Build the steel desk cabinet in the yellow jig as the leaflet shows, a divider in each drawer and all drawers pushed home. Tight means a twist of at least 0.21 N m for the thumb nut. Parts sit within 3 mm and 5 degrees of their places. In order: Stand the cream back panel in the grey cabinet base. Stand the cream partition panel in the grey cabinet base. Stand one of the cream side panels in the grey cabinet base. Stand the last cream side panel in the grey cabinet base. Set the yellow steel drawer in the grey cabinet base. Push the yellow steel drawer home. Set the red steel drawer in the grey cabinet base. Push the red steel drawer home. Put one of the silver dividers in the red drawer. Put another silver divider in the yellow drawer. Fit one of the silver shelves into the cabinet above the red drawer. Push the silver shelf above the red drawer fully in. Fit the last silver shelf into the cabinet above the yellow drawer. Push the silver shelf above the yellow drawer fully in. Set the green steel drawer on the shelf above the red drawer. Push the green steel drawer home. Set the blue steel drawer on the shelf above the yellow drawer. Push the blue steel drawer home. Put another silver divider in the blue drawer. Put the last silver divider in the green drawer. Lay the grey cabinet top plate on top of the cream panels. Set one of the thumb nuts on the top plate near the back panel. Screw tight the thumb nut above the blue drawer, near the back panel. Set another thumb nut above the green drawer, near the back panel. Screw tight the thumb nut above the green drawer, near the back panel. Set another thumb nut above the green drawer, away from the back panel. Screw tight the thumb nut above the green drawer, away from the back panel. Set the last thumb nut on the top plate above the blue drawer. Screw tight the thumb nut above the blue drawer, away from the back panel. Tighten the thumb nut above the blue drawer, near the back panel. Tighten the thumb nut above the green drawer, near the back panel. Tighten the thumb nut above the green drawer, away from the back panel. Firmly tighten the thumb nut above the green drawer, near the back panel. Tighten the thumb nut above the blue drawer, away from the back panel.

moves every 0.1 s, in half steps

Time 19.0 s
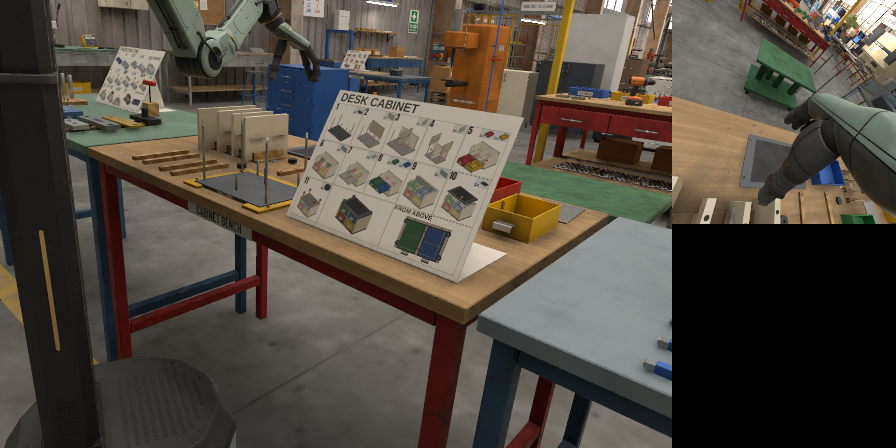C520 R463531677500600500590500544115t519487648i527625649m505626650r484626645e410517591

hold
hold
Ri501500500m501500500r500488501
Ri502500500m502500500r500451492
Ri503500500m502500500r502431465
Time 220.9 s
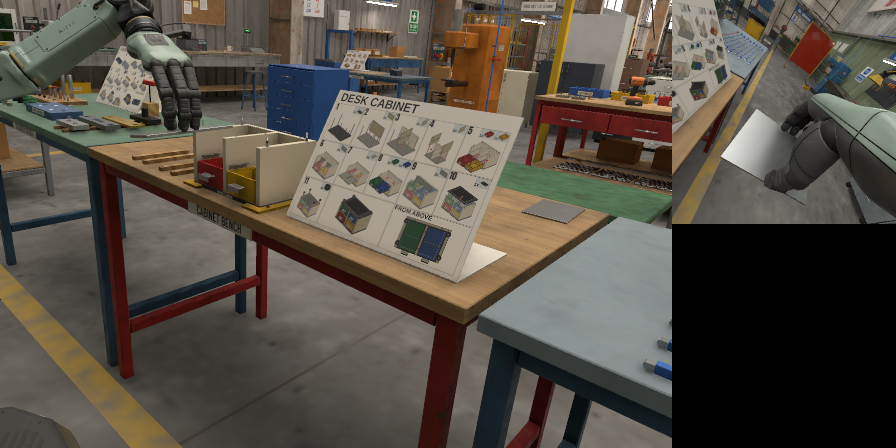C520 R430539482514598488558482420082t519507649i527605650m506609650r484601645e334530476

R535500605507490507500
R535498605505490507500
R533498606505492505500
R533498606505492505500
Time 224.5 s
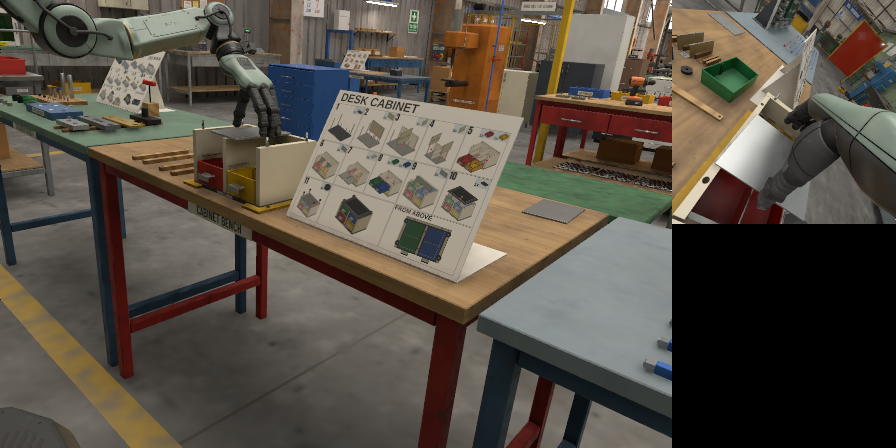C520 R452552554501600499574499432115t519484647i528625649m505626649r484626646e364505513

hold
hold
hold
hold
R484508489500498500500
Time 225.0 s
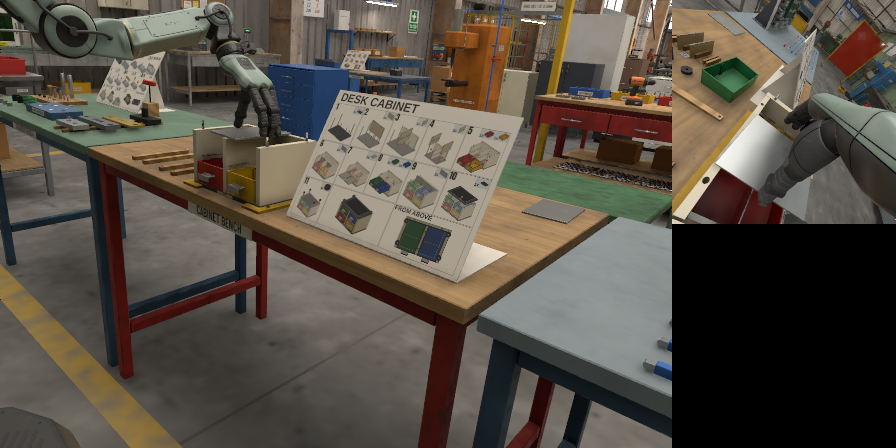C520 R452552554501600499574499432115t520487647i528625649m505626649r484626646e364505513

R467516478
R462518475502496500500
R469514478
R483510487t501500500
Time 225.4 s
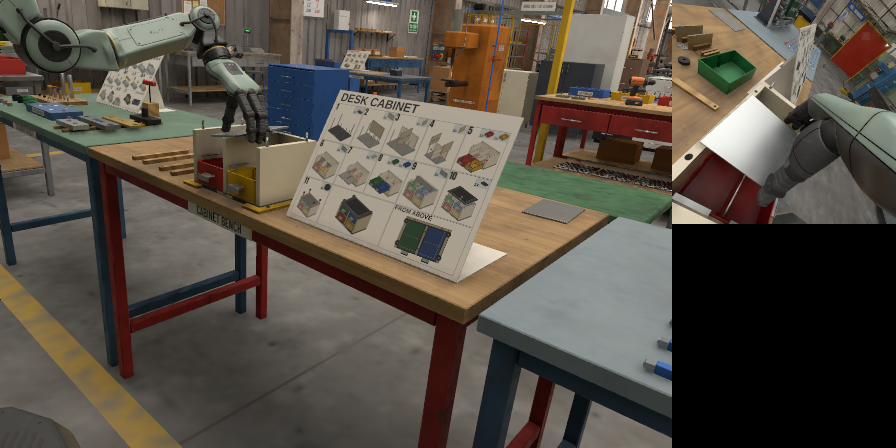C520 R445556550501600500575499434115t520487647i527625649m505626649r484626646e357512507

hold
Rt500501500
Rt499500500
Rt503499500
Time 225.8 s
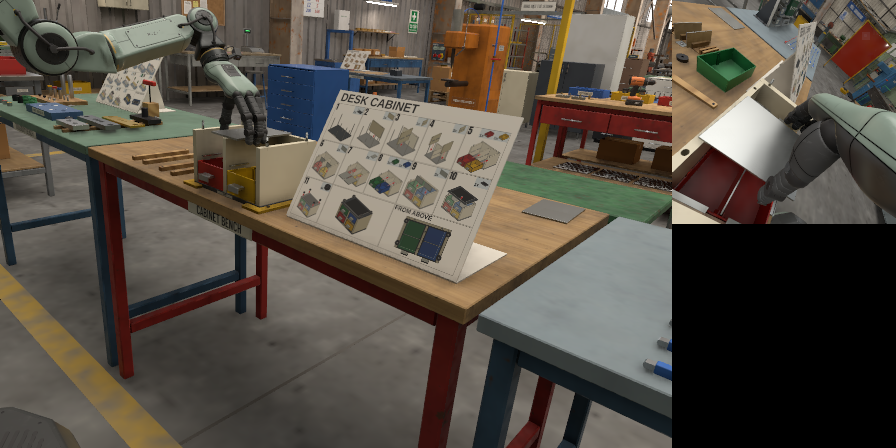C520 R444556549501600500575499434115t520487647i527625649m505626649r484626646e357513507

Rt499508501i500494501m500495500r500496500
Rt499510501i500492501m500494500r500495500
Rt498509501i500493501m500494501r500496500
Ri500495500m500494501r500496500
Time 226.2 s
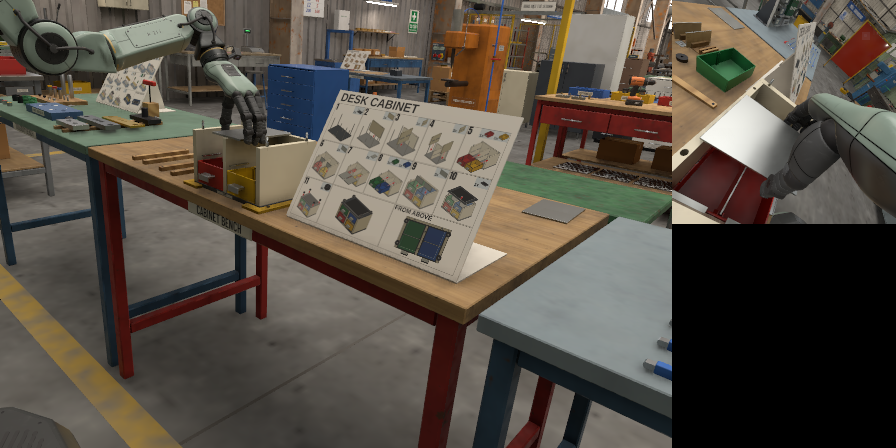C520 R444556549501600500575499434106t520495648i527619650m505620650r484622646e357513507

Rt500501500i500501500m500495500r500495500
Ri500501500m501500500
Rt500513502i500494501m500499500r500494500
Rt500524502i499487502m500495500
